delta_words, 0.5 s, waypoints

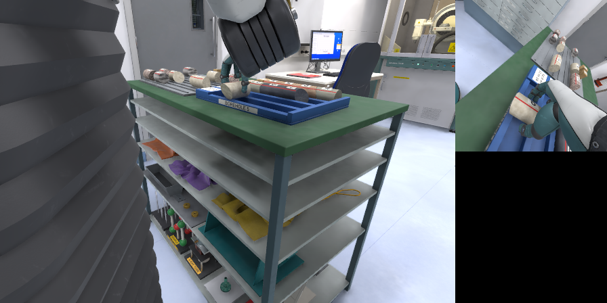R 25 127 752, 6 99 -8, -63 10 77, 58, tips 15 10 125, 23 83 126, 6 84 126, -10 40 66, -21 39 60. Base. Camera 1060, 0 41 91, 100 -1 0

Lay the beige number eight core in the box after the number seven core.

R left 3 down 1 away 3 tipnear 26 tipright 22 close 1t500500500i500500500m500500500r500500500l501500500 B500500500
